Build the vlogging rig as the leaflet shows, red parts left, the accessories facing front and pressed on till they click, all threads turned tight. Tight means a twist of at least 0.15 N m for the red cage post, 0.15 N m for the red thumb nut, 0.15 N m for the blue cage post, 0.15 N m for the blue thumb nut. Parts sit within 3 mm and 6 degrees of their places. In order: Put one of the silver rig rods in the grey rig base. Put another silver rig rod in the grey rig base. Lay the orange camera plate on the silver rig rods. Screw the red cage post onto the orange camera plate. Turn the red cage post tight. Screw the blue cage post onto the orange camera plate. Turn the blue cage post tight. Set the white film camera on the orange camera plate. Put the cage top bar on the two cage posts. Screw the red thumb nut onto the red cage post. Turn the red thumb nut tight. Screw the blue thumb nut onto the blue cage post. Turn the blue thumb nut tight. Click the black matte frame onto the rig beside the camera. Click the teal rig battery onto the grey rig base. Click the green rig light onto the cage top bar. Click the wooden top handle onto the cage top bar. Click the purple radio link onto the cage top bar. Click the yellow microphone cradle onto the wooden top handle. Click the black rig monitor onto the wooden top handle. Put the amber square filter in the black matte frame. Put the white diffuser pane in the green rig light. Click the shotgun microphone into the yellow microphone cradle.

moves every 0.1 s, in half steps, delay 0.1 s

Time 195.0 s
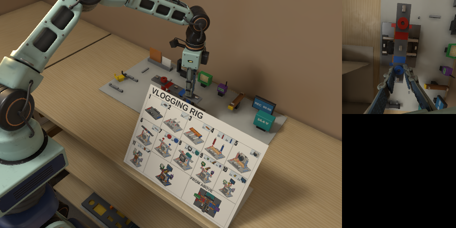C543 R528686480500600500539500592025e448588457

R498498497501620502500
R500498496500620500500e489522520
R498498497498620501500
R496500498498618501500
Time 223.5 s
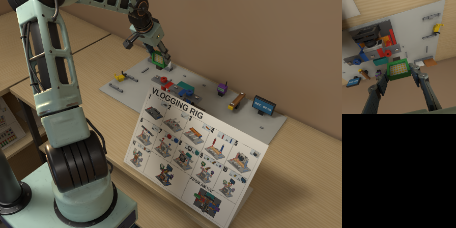C543 R497667502528588538420500560059e434570409

R495508499
R500500500
hold
R500502500
R502514503
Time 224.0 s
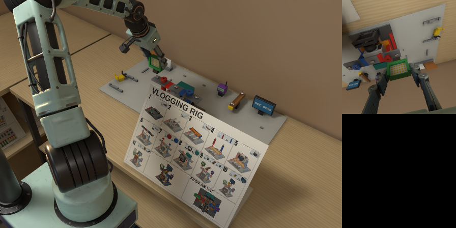C543 R495670501528588537420500560059e433570409

R503526505
R502528503501500502500
R498520501
R500514500
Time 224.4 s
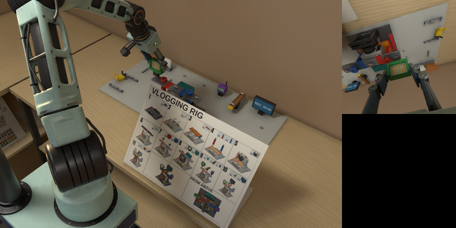C543 R495675502528589537420500560059e434572411

R500512500
R500512500
R498514501
R501520502
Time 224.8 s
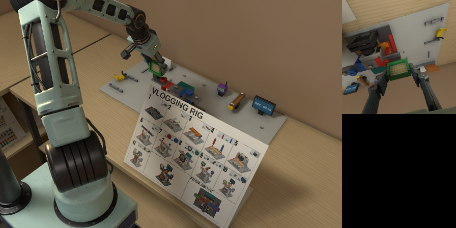C543 R495677502527588538420499560059e435572412

R502526503
R503528505
R503528505
R503524505
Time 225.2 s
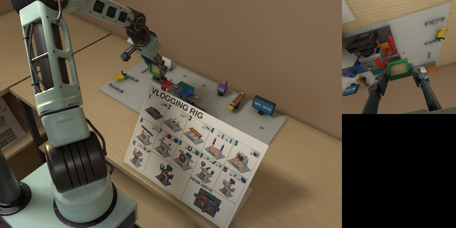C543 R495679502528588538420499560059e435573413

hold
hold
R501512502
R500502500
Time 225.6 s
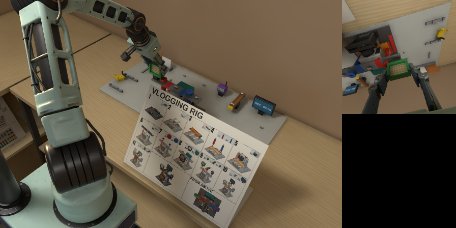C543 R495679502528588538420499560059e435573413

R499498498
R499496498500500500500
hold
hold
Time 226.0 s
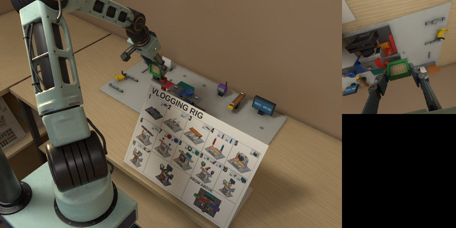C543 R495679502528588538420499560059e435573412

R500498500
R500500500500500500510
hold
hold
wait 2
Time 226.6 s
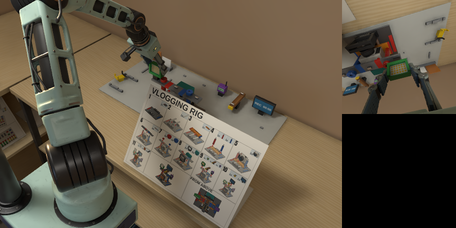C543 R495679502528588538420499560059e435573412

hold
R500496500
R499472498
R502444499e489486481
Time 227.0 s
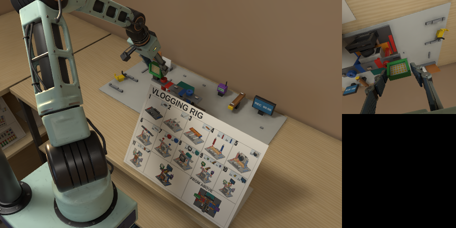C543 R495678502528588538420499560069e435572412

R512424497
R527424498498500501500
R559454498497500502500
R587492498497500502500
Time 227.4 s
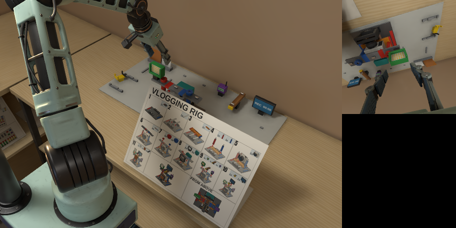C543 R498664502527588538420499560069e435568408

R598526498497500502500
R597542496497500502500
R597550496497500502500
R596552497497500502500e569536538
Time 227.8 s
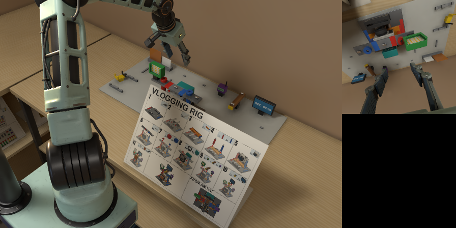C543 R518667501526590535420500560069e449571414

R597552496497500502500e571542537
R596552497e575544533
R597552496499500503500e577548529
R596550497498500504467
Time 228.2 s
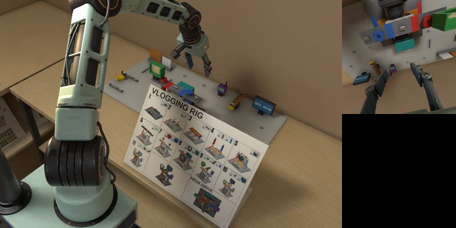C543 R539678501524592532420500560069e465580422

R594550498
R591550498498500501500
R582546498498500501500
R573540499498500501500
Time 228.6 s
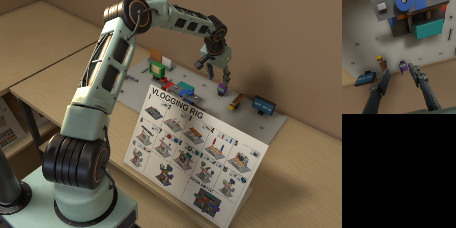C543 R560689500522593530420500560050e482593427

R566538498498500501500
R566540498
R557540499500498500500
R546536499
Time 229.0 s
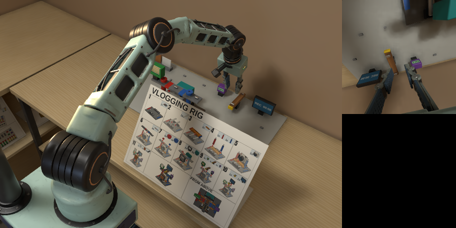C543 R575698500521594528420500560036e496606427

R525522499500500500500
hold
hold
hold
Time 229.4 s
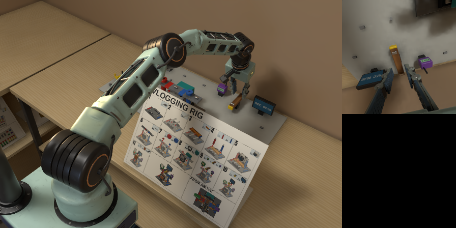C543 R582703500520594527420500560036e503614426

R501520502
R499538503500502500500
R500544500
R500532500
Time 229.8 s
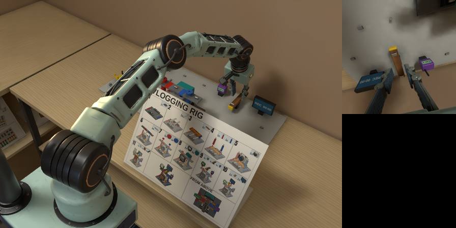C543 R582707500521594527420500560036e503617426

R500518500
R500508500
hold
hold
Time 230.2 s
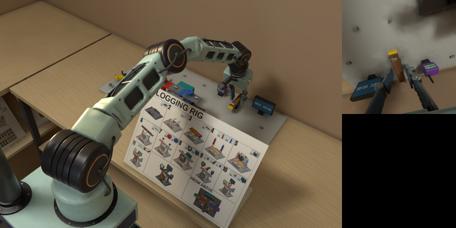C543 R582712500521594527421500561036e504619427

R500500500500500500464
hold
hold
hold
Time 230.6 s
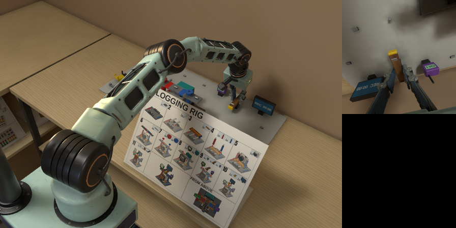C543 R582712500521594527421500561022e504619426

hold
hold
R498484501
R497454499
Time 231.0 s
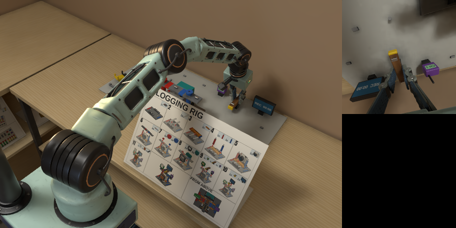C543 R582712500521594527421500561021e504619426

R492426498
R483412494e469440499
R465412492e454428501
R444418491e438418497
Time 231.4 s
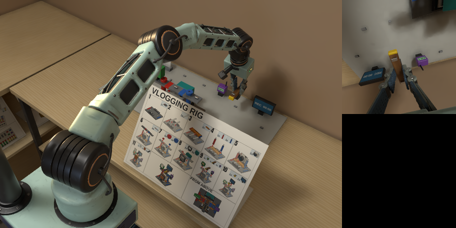C543 R579696499521594528420500561021e500609426

R426432485e428416496
R411448483
R402460483
R392468482
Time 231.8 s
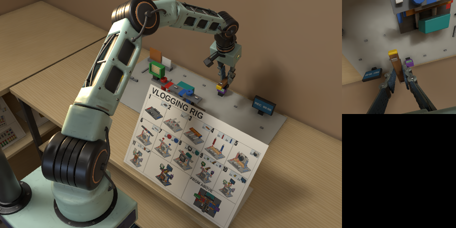C543 R562682496521594528420500561021e485591425

R389472481
R397474482
R409478484498500501500
R427484487e446472478
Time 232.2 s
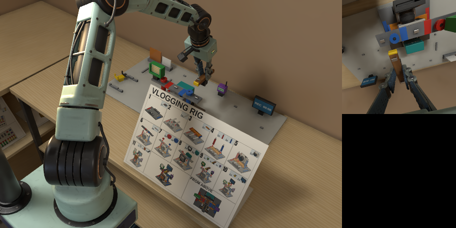C543 R539676492521594528420500561021e467576419

R440488489e455480482
R445488493e461482481
R447488492e463482480
R446490490e463482480
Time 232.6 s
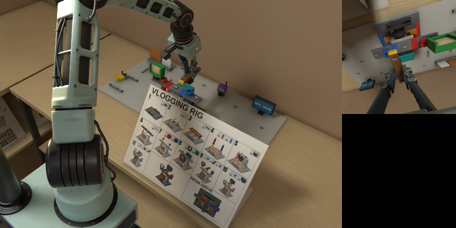C543 R526673490521594528420500561021e456570415

R448494491e467484482
R457504493e474490487
R470508497e482496492
R487504498
